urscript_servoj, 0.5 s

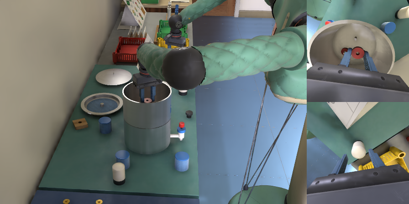R joints 63 88 -91 108 -100 64 -42, 555 -647 102, -1 0 -100, 90 -44 -1, 63. L joints 97 37 -112 116 86 -71 17, 662 85 232, 1 0 -100, 88 48 1, 36. Torso joints 734. Base. Camera 551 1469 1058, 5 -85 -52, -100 -6 0
servoj([1.1062, 1.5342, -1.5834, 1.8856, -1.7455, 1.1230, -0.7297]) # right
rq_move(108) # right
servoj([1.6958, 0.6538, -1.9600, 2.0292, 1.5060, -1.2386, 0.3004]) # left
rq_move(172) # left
set_torso([0.734])
set_base([0.000, 0.000, 0.0000])

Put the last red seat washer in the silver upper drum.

servoj([1.6702, 0.6605, -1.9714, 2.0502, 1.4699, -1.2283, 0.4169]) # left
rq_move(194) # left
set_base([0.000, 0.000, -0.0001])
